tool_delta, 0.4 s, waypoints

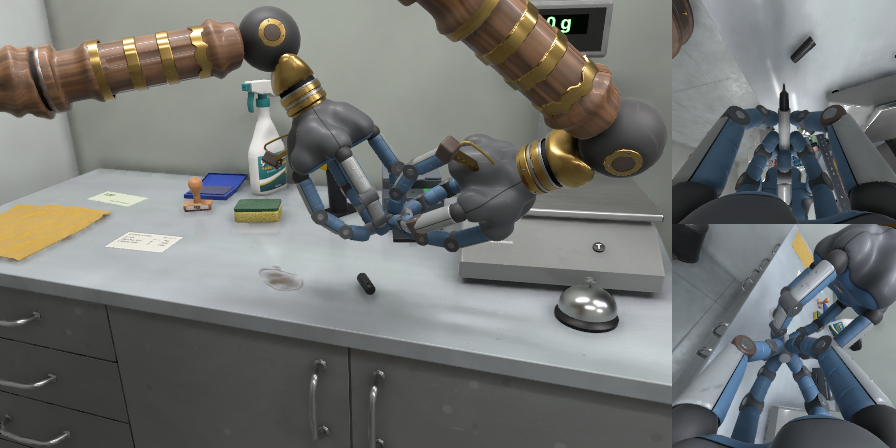R 85 272 714, -72 47 50, 50 -15 85, 11, tips 0 -14 178, 16 0 179, 0 16 178, -15 0 178. L 46 287 739, 48 87 -12, -17 23 96, 27, tips 0 24 178, 23 0 178, 0 -23 178, -24 1 178. Camera 430, -1 36 93, 100 3 0

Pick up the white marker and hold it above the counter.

R499501498499501500489t500523485i468499478m500469478r531500478 L504505479500501500506t500502500i503500500m500497500r497500501
